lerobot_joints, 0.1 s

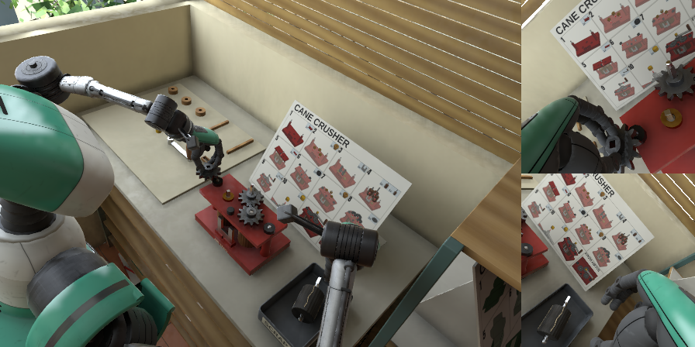R joints 127 97 -84 120 94 -83 15, 430 -376 258, -1 0 -100, 98 18 -1, 44, tips 15 17 124, 23 76 126, 6 77 126, -10 40 66, -21 39 59. L joints 116 45 -92 120 69 -76 69, 504 61 172, 0 -2 -100, -98 18 0, 17, tips 15 -32 124, 25 -65 125, 6 -62 124, -10 -43 56, -22 -42 51. Torso joints 181. Base. Camera 9 -489 846, 59 44 -68, 66 -74 9
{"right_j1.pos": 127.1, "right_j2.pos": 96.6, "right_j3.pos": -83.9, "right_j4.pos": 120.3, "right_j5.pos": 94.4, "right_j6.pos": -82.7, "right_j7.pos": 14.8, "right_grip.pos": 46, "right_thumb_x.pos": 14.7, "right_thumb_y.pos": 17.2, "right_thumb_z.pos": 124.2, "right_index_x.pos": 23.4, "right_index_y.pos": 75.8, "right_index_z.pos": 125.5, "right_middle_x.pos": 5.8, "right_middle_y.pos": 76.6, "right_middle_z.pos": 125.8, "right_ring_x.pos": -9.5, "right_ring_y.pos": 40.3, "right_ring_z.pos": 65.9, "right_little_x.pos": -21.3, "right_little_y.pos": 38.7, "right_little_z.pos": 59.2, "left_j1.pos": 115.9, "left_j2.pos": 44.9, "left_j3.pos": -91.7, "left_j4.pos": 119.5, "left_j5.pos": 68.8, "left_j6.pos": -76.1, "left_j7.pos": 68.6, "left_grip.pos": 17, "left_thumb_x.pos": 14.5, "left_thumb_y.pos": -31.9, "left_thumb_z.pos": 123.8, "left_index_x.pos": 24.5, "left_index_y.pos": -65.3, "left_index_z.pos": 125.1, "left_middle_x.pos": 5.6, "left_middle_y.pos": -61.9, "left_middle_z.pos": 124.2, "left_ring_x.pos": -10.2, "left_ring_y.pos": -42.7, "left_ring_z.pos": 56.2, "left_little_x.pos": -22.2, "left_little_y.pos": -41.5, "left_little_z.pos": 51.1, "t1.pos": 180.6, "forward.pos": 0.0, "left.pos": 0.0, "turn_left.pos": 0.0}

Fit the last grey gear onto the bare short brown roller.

{"right_j1.pos": 127.1, "right_j2.pos": 96.7, "right_j3.pos": -83.9, "right_j4.pos": 120.4, "right_j5.pos": 94.5, "right_j6.pos": -82.7, "right_j7.pos": 14.8, "right_grip.pos": 46, "right_thumb_x.pos": 15.0, "right_thumb_y.pos": 16.5, "right_thumb_z.pos": 124.5, "right_index_x.pos": 23.3, "right_index_y.pos": 75.8, "right_index_z.pos": 125.6, "right_middle_x.pos": 5.8, "right_middle_y.pos": 76.9, "right_middle_z.pos": 125.6, "right_ring_x.pos": -9.6, "right_ring_y.pos": 40.4, "right_ring_z.pos": 65.7, "right_little_x.pos": -21.2, "right_little_y.pos": 38.7, "right_little_z.pos": 59.2, "left_j1.pos": 116.8, "left_j2.pos": 36.0, "left_j3.pos": -91.0, "left_j4.pos": 115.8, "left_j5.pos": 69.6, "left_j6.pos": -77.1, "left_j7.pos": 71.8, "left_grip.pos": 2, "left_thumb_x.pos": 15.5, "left_thumb_y.pos": -50.0, "left_thumb_z.pos": 117.8, "left_index_x.pos": 22.0, "left_index_y.pos": -55.6, "left_index_z.pos": 122.1, "left_middle_x.pos": 5.5, "left_middle_y.pos": -52.3, "left_middle_z.pos": 120.1, "left_ring_x.pos": -10.3, "left_ring_y.pos": -42.9, "left_ring_z.pos": 56.0, "left_little_x.pos": -21.5, "left_little_y.pos": -41.7, "left_little_z.pos": 51.7, "t1.pos": 181.0, "forward.pos": 0.0, "left.pos": 0.0, "turn_left.pos": 0.0}
